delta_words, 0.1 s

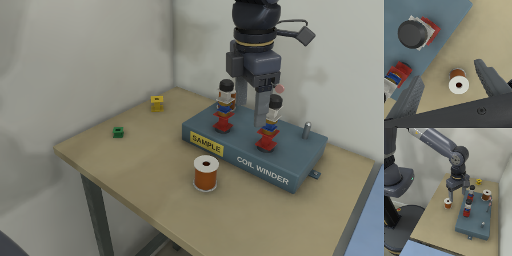R 117 278 500, 7 100 1, 25 -1 -97, 76. Camera 451, 1 54 84, 100 -2 0

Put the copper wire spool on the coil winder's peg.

R left 12 down 9 near 8 tipaway 1 ccw 8 tipright 2
